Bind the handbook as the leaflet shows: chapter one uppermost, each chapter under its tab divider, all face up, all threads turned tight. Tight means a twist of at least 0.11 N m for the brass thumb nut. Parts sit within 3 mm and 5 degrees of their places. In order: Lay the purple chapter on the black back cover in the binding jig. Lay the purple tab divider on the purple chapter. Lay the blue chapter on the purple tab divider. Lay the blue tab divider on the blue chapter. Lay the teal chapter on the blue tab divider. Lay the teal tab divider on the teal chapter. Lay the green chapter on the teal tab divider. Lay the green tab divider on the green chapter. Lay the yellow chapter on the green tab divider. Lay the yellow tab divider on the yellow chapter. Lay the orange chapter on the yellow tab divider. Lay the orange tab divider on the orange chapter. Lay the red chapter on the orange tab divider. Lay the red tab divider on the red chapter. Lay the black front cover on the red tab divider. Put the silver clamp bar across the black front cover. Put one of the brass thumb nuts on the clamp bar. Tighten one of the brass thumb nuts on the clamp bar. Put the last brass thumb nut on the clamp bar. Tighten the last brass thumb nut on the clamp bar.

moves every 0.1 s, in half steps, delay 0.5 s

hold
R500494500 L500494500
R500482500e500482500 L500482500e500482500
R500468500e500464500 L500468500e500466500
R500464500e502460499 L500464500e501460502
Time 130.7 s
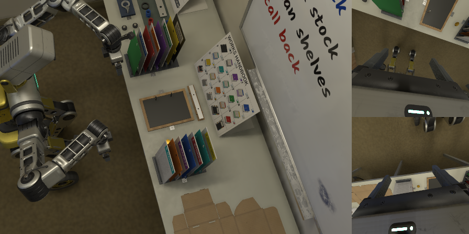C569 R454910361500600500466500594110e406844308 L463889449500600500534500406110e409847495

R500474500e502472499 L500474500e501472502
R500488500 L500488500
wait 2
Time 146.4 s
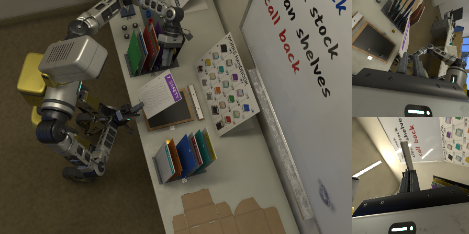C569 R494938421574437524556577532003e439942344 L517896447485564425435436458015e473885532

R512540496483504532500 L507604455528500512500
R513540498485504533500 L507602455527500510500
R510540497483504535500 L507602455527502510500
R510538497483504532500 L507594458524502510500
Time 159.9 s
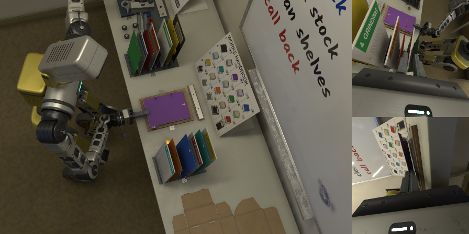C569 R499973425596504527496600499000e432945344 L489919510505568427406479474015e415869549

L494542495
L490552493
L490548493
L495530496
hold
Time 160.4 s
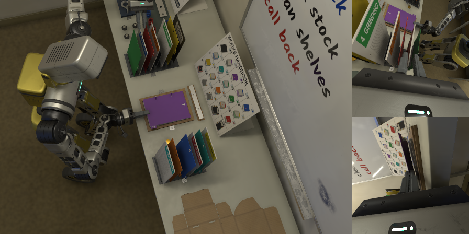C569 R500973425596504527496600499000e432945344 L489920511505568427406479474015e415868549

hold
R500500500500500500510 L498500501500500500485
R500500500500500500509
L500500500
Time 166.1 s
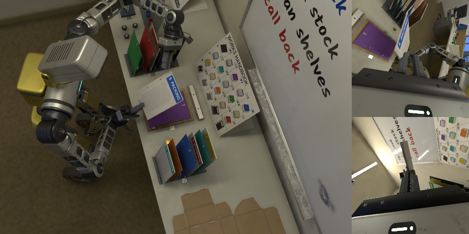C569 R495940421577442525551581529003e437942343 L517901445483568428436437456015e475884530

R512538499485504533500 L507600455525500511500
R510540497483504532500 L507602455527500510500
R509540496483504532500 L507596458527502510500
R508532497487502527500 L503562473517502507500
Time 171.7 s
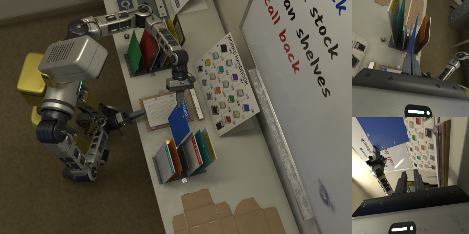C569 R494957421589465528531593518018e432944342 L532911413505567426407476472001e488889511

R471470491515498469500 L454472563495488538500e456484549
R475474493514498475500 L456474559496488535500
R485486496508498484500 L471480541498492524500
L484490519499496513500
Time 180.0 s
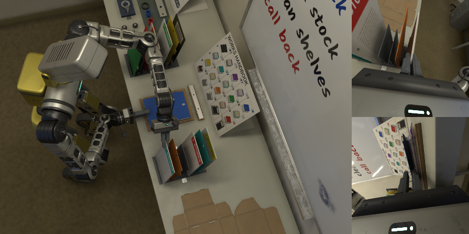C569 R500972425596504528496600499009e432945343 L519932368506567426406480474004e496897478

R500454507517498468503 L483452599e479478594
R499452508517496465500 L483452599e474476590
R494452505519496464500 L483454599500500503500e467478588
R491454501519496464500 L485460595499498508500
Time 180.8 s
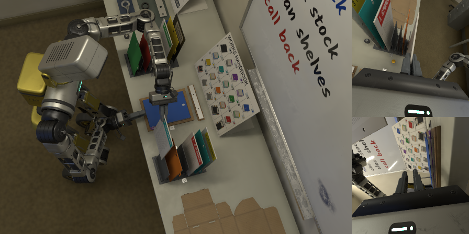C569 R495960421592475529523597513015e431944341 L515911398506567426406480473004e490887508

R471466491517498465504 L504486576494488536500
R471472491517496468500 L502488575495488538500
R477476492513496473500 L503486572496488535500
R486486495508498484500 L502490558497490527500
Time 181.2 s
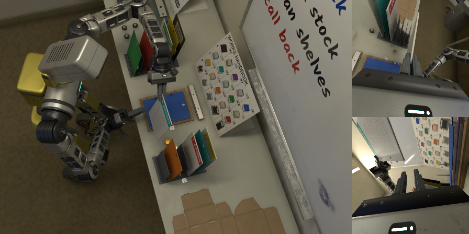C569 R491951421582449527545585526020e434944345 L513904417501567425410468470004e482886522

L502494540499492518500
R499498498 L501496519498496511500e490492510
L500498507
R500500500
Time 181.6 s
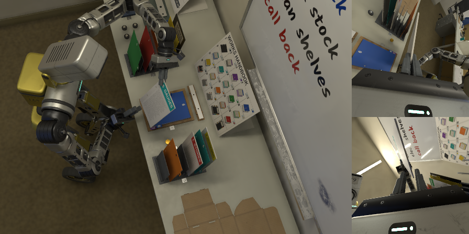C569 R485944419566428521563568537024e436944349 L513901433491563423425444464004e474886530

hold
R503498500500500500495
R515482504
R529462509500500500495
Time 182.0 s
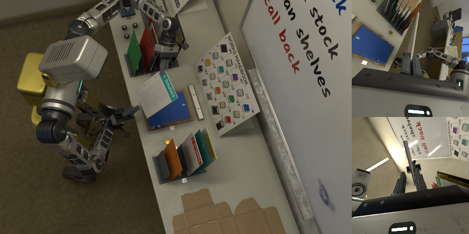C569 R484943418562424520566564539024e436944349 L513900440487560421434435462004e471885533

R537454510
R534458510
R522472506
hold
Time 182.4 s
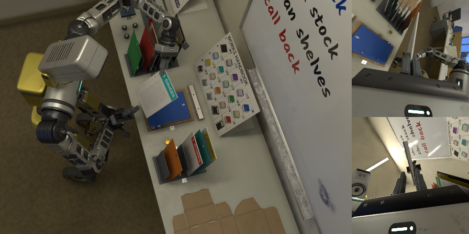C569 R485942419562424520566565539019e437944349 L513900440487560421434435462004e471885533

hold
R500500500500500500486
hold
hold
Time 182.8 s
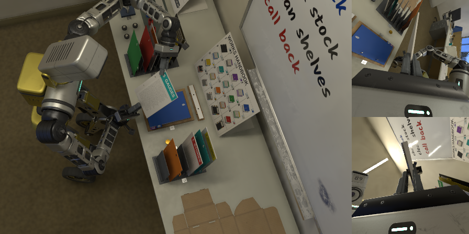C569 R492933421562424520566564539014e441942348 L513900440487560421434435462004e471885533

hold
L500500500500500500511
hold
hold
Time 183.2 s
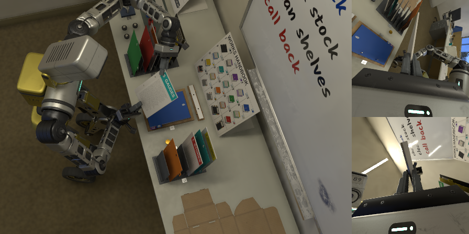C569 R492933421563424520566565539003e441942348 L513900440487560421434435462004e471885533

hold
L501496504
R500500500 L511470532
R500502500498502501500 L521446556
R506514501494502512500 L517462544503500500500
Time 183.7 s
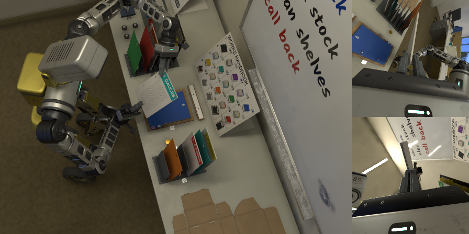C569 R492933421563425520566565539003e441942348 L513900440487560421434435462015e471885533

R512528499488502524500 L507500513508500504500
R514536499485504531500 L503546480515502507500
R514538499483504535500 L506578464521502509500
R514540499483504535500 L507598455525502511500
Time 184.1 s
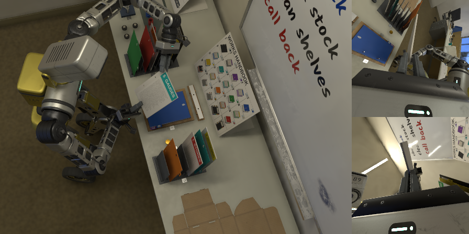C569 R492933421563425520566565538003e441942348 L516894447487560421434435461015e470883534

R513540498482504533500 L507602455527502510500e542514455
R513540498483504532500e491498481 L507604455527502510500
R513538498483504532500 L507602455527500510500
R513538498482504533500 L505602456528500512500
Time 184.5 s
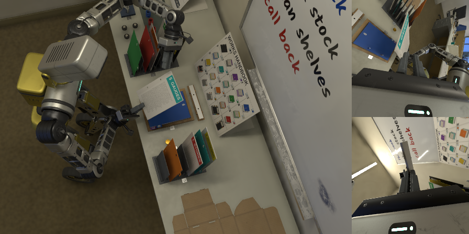C569 R495940421578443525550581529003e437942343 L517901445483567428437437456015e474884530

R512540499483504535500 L505602456528502512500
R510540497485504533500 L507600455525502511500
R510538497483504532500 L507594458524500510500
R508530497486502525500 L503562473516500505500e520510449
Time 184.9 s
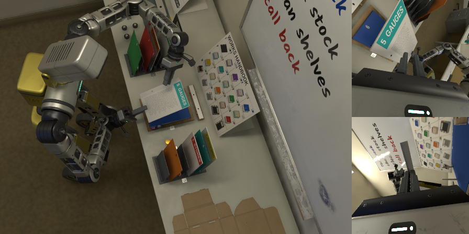C569 R498949420590467528529594516003e434942339 L519923435476578443441441444015e483888520

R506522498490502517500 L502526489507500503500
R504510499496502508500 L502504499502500499500
hold
hold
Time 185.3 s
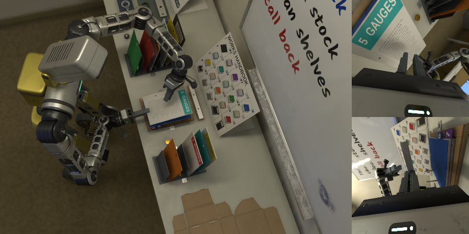C569 R501957420596495528504600503003e432942337 L520945426468586459445448434015e491895504

hold
R493500515500498500500 L527466476489504488500
R491502529 L551434451481508477500
R493508525502498499500 L561420441476508470500
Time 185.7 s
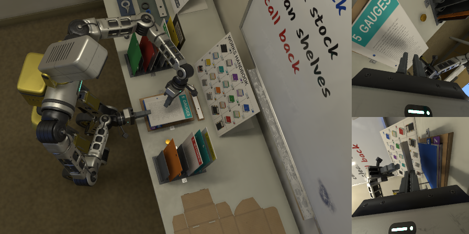C569 R501960420596505527496600499003e432942337 L520948424467587462446450433015e492894501

R497514512 L558424443476508470500
R497522507e505500506 L556430447476508470500
R498530501 L551438451476510470500
R500538500 L547450456476508470500
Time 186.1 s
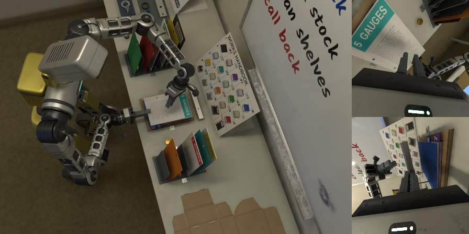C569 R500960423596505528495600499003e432943339 L526941419474586457440450438015e493892498

R500542500 L541460458476508470500
R498528501 L541464461476508470500
L539464462476508470500
L539464462476508470500e502502486
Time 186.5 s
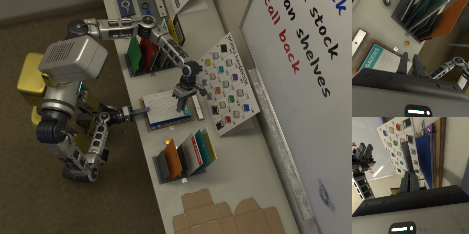C569 R500965424596504528496600499003e432943341 L537926408489581443425455451015e496889493

L537466459477508472500
L534476451480508475500
L527488446483506480500
L517496455489502485500
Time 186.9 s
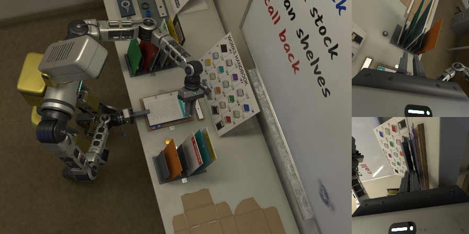C569 R500971425596504528496600499003e432944343 L546918399501571430414465463015e496890489

R500500500 L509500471495500494500
hold
hold
L500500500
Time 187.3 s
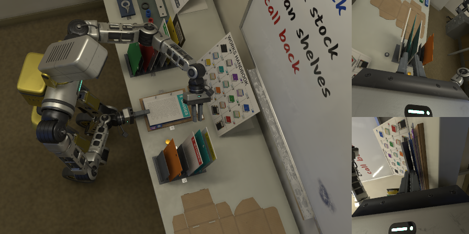C569 R500971425596504528496600499003e432944343 L553913389509559420407477473015e497891482

hold
L500504497
L501516484
L500532470
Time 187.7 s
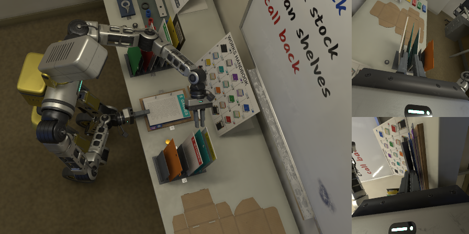C569 R500971425596504528496600499003e432944343 L555913386510557419406479473015e497892479

L501540460
L500538463
L501524477499500498500
hold
hold
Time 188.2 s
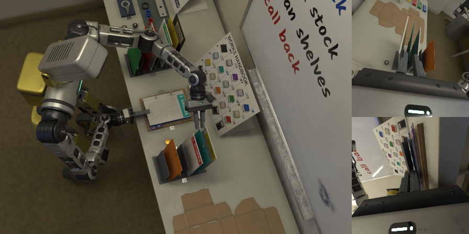C569 R500971425596504528496600499003e432944343 L555916382510557419406479473015e497893476

R500500500500500500510 L498498501500500500485
R500500500500498500508
L500500500
hold
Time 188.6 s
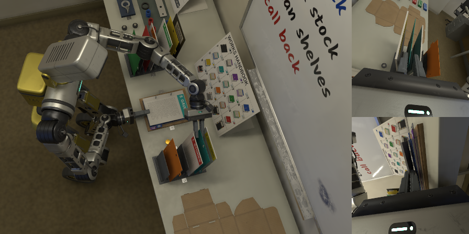C569 R500971425596504528496600499003e432944343 L555921377510557419406479473015e496895470

R498500497 L501496502
R485498483 L502472513
R473496470500500497500 L502448533
R474486474504500492500 L495450561e505480565
